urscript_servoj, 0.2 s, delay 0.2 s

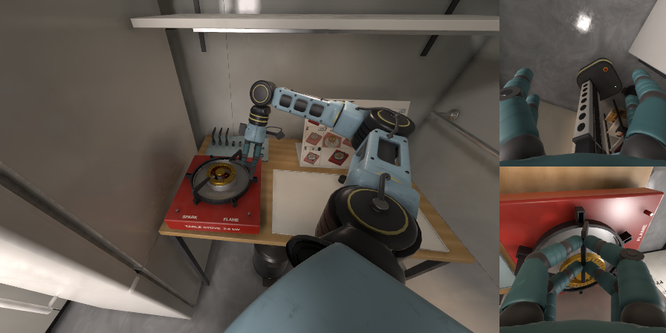R joints 88 87 -81 104 109 -92 -111, 406 -383 1010, -1 31 -95, -62 75 25, 0, tips 19 -7 131, 19 9 131, -19 9 130, -19 -8 131. L joints 77 141 -46 133 -61 110 -34, 156 459 1133, -5 7 -100, 83 -55 -8, 112, tips 19 66 131, 19 -66 131, -19 -66 131, -19 66 131. Torso joints 695. Base. Head -47 43. Camera 107 -61 1400, 49 -53 -69, -74 -68 0
servoj([1.5294, 1.5254, -1.4166, 1.8092, 1.8989, -1.6033, -1.9325]) # right
rq_move(255) # right
set_thumb([0.019, -0.007, 0.131]) # right
set_index([0.019, 0.009, 0.131]) # right
set_middle([-0.019, 0.009, 0.130]) # right
set_ring([-0.019, -0.008, 0.131]) # right
servoj([1.3378, 2.4691, -0.8105, 2.3197, -1.0707, 1.9115, -0.5985]) # left
rq_move(0) # left
set_thumb([0.019, 0.066, 0.131]) # left
set_index([0.019, -0.066, 0.131]) # left
set_middle([-0.019, -0.066, 0.131]) # left
set_ring([-0.019, 0.066, 0.131]) # left
set_torso([0.695])
set_base([0.000, 0.000, 0.0000])
set_head([-0.8270, 0.7586])

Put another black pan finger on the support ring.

servoj([1.5201, 1.5347, -1.4214, 1.8049, 1.8853, -1.5959, -1.9495]) # right
set_thumb([0.019, 0.006, 0.124]) # right
set_index([0.019, -0.016, 0.116]) # right
set_middle([-0.019, -0.013, 0.118]) # right
set_ring([-0.019, 0.014, 0.119]) # right
servoj([1.3373, 2.4686, -0.8095, 2.3195, -1.0701, 1.9118, -0.5977]) # left
